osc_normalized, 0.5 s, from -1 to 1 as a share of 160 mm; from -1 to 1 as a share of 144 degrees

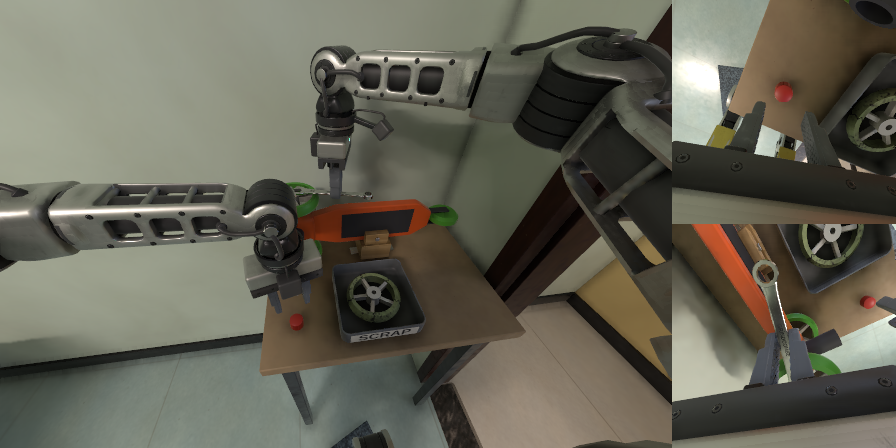R 524 -98 217, 0 0 -100, -94 34 0, 12. L 361 18 92, 0 0 -100, 19 -98 0, 42. Base. Head -11 40. Camera 124 -17 468, 75 -15 -65, -20 -98 0

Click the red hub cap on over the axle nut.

[-0.029, 0.031, 0.000, 0.000, 0.000, 0.000, 0.99, -0.004, -0.002, -0.101, 0.000, 0.000, 0.000, 0.23, 0.000, 0.000, 0.000, 0.000, 0.000]
